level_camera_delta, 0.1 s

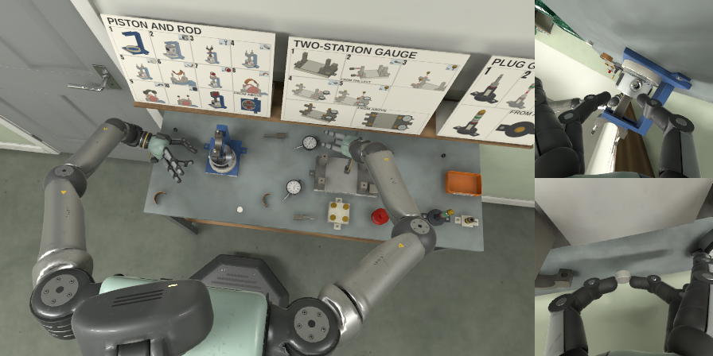R 305 1268 489, 3 89 46, -98 -7 20, 14, tips 0 -17 129, 23 94 137, 0 15 131, -23 91 138. L -269 1230 426, 92 30 -26, 12 41 90, 36, tips 0 27 145, 23 -103 129, 0 -26 146, -23 -103 129. Base. Camera 1307, 0 96 27, 100 0 0

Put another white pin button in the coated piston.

R496477486506506499486t500510494i500498502m500484491r500496503 L500500500500500500501t500500500i500500500m500500500r500500500 B500500500
